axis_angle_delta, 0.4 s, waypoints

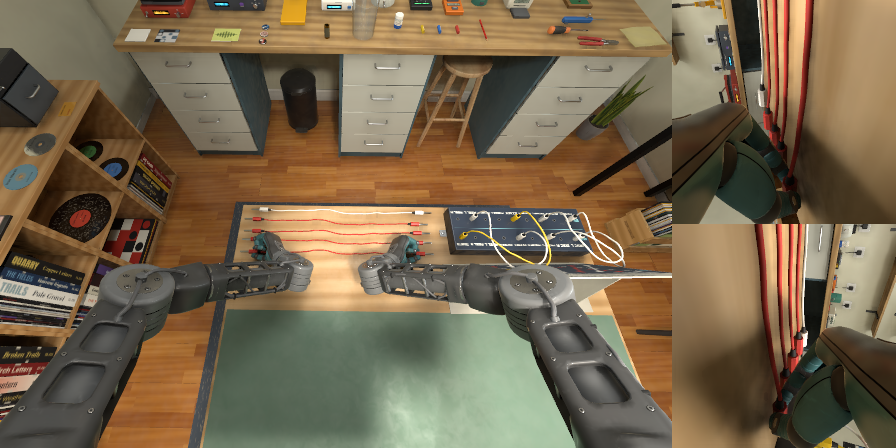R 498 -256 15, -1 -84 -54, 100 -1 0, 1, tips 15 36 123, 16 59 124, 7 44 66, -10 41 59. L 509 256 15, 1 84 -54, -100 1 0, 2, tips 15 -33 124, 16 -57 126, 7 -44 72, -10 -40 64. Base. Head 0 65. Camera 220 0 838, 42 0 -91, 0 -100 0

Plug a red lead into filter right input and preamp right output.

right position: 1.0 3.0 6.0; rotation: 0.94 0.25 0.25 11.9; gripper: 0.0; thumb: 0.1 0.6 -0.1; index: 0.1 -0.5 -0.1; middle: 0.0 0.1 -0.4; ring: 0.0 0.1 -0.3
left position: 0.0 -2.0 6.0; rotation: -0.92 0.28 -0.25 12.1; gripper: 0.1; thumb: 0.1 -1.2 -0.4; index: 0.1 1.0 -0.4; middle: 0.0 0.0 -0.4; ring: 0.0 0.0 -0.4
base: 0.0 0.0 0.0
head: 0.1 0.0
